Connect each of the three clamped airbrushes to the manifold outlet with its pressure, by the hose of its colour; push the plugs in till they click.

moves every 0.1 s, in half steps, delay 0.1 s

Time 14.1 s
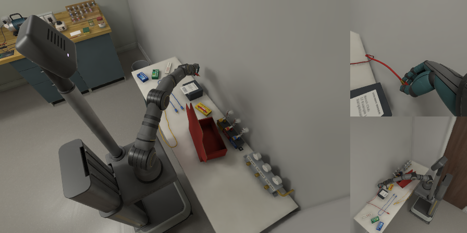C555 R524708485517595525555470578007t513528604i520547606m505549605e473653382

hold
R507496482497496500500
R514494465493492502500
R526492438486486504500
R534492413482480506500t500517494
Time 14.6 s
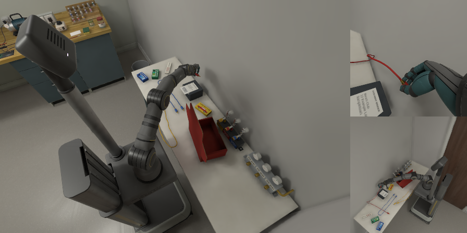C555 R525708482516596523553472580007t513528604i520547606m505549605e476649378

R541490393479472506500
R542490379479466506500
R542490370479462506500
R541494367481460507500
R540496366481458507500
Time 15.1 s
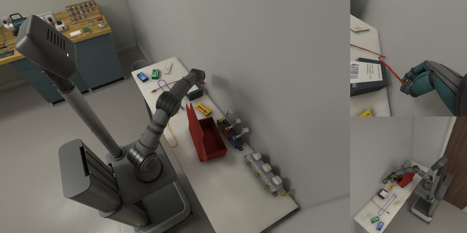C555 R533706458508599511535487593007t513528604i520547606m505549605e491639358

R538498365484456507500
R536502365486454507500
R534504364488454508500
R534506364489454507500
R534506364490456505500
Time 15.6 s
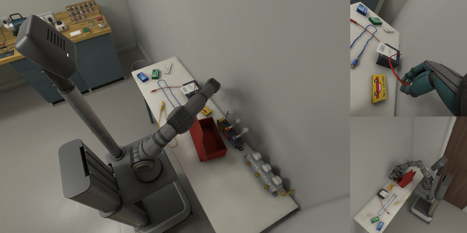C555 R541707429503600501503499600007t513528604i520547606m505549605e501639338

R534506361490458502500
R531506361490460499500
R528514361493460496500
R520530368494460495500
R509558384493458496500
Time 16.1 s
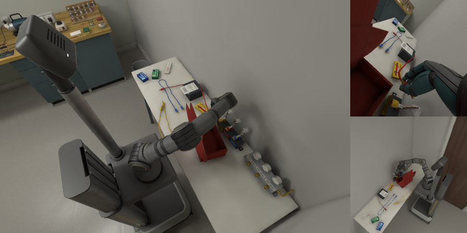C555 R547709400504600496473505596007t515529604i520550606m505548605e503640322

R499582402493460499500
R499592433493466502500
R504588461493474502500
R510570485496484502500
R515552497497490500500
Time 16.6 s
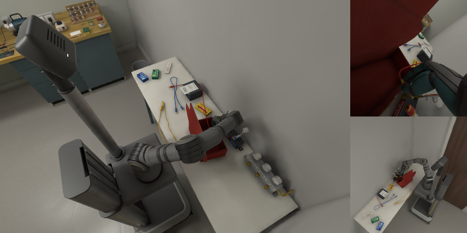C555 R548726384506600493450509586007t515529605i520549606m505548605e509648317

R513528500
R507512501
hold
hold
hold
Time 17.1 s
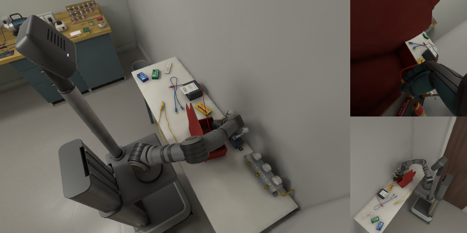C555 R550731384506600492448510585007t515529605i520549606m505548605e510651318

R501500498499496502500
R504502498499490502500
R508506496497482503500
R512508495496476505500
R515508494496474505500
R515506497496478505500
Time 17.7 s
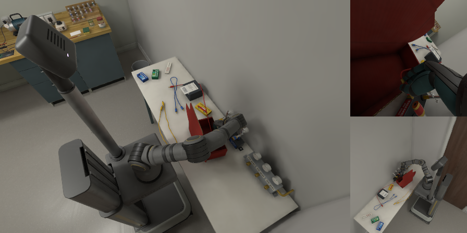C555 R552732384505600491437510577007t515529605i520549606m505548605e513655322

R516504500497486503500
R516502503499492502500
R517500504
R516500506
R516500506
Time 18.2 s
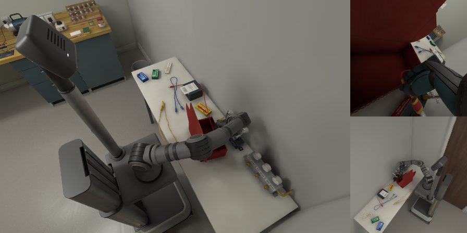C555 R555733384504599490432510573007t515529605i520549606m505548605e515660325

R516500506
R517498504
R519498503t499516494m500493497
hold
hold
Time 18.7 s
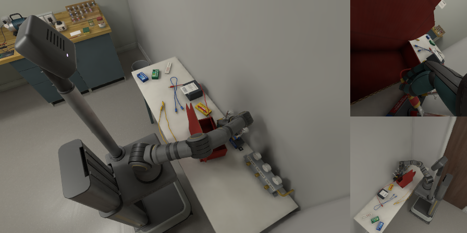C555 R557733385503599490432509573007t517530604i521550606m506549605e516662328

hold
R514500502t498518493i497487495m499491496
R519502503t499522490i497485494m499489494
R523502504i496484494
R526500504m499488494
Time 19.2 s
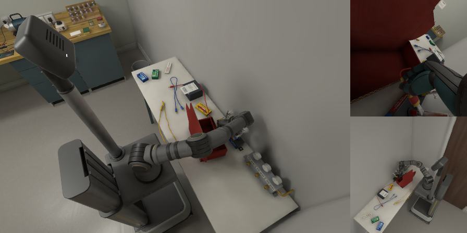C555 R558733385503599490432509572006t518532604i522551607m506550605e517664329

R523500504t498521490
R519500503
hold
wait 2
R510498501t497517492i497482493m498488494
R503498500t497516494i497483494m498488495
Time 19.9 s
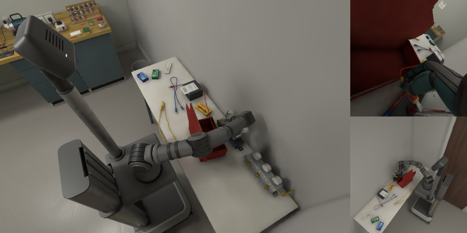C555 R559733386503599490431509572006t518533603i521553607m506551606e517665330

R497498497t497515494i497484494m499489495
R493498496t497515494
Rt497515494i497486495m500491496
R495498496t498515494
Ri498488496
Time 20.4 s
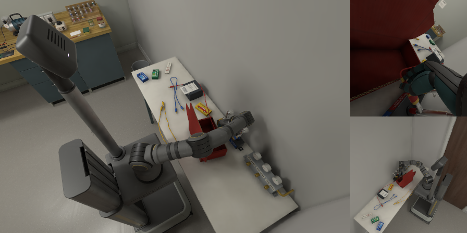C555 R559733386504599490432510573007t517531604i521551607m505550605e516662328

hold
hold
R500500497t499508497i499494498m500496498
Rt500501500i499500500m500499500
Rt500499500i499501500m500501500
Rt500499500i500502500m500502500
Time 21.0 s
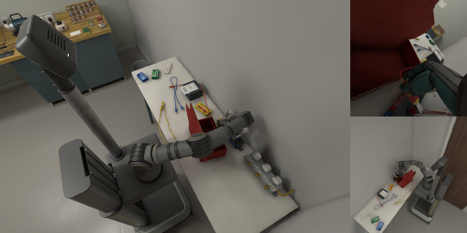C555 R559733385504599490432510573009t517530604i520552607m505551606e516663328

Rt500498500i500502500m500502500
R500498500t500497500i500502500m500502500
R500498500t498492500i500508499m500508499
Rt497493500i499506498m500507499
Ri500503499m500504500
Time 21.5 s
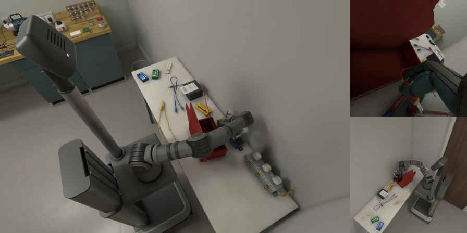C555 R559733385504599490432510573023t515523604i520559606m505558605e516663328

Rt498497500
R499500502i500499500m500499500
Rt499499500i500499500
hold
hold
R496484502
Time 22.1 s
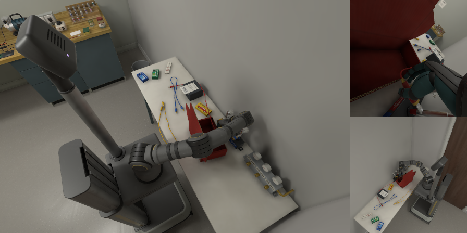C555 R558733386504599490432510573025t513521604i520558606m505558605e516663328

R489470507503502500500
R475452526510506501500
R463446550516512500500e485466477
R454454579524520499500e487470478
R447466600530524499500
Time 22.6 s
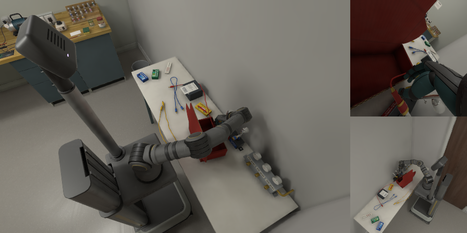C555 R553725393504600498437504577025t513521604i520558606m505558605e514657325

R446482614534528497500
R446492619534530497500
R448498624530530499500
R449500625526530501500
R451494626514528502500
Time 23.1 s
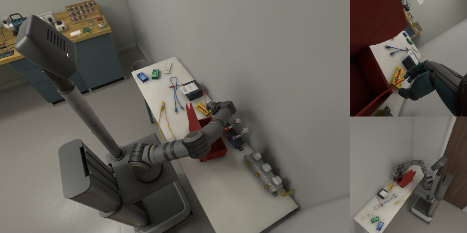C555 R542723419507598518454487588025t513521604i520558606m505558605e513654327

R451484626503528503500
R448476626494526500500
R442474624490526497500
R433482619487524497500
R424492614488520498500
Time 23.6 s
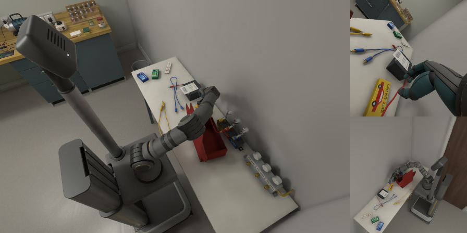C555 R530719446510599513472490596025t513521604i520558606m505558605e506649347

R418508606487516502500
R412522598488510505500
R408534590489506509500
R408542582491504511500
R418542569492502512500
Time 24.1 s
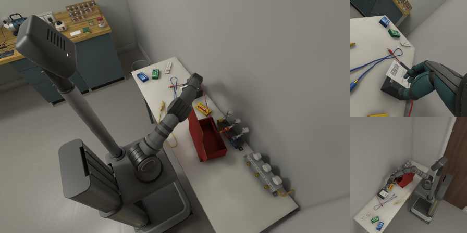C555 R512724467506600504480498598025t513521604i520558606m505558605e495654368

R429538556494500510500
R448530540495498509500
R464522527498498506500
R480512514
hold
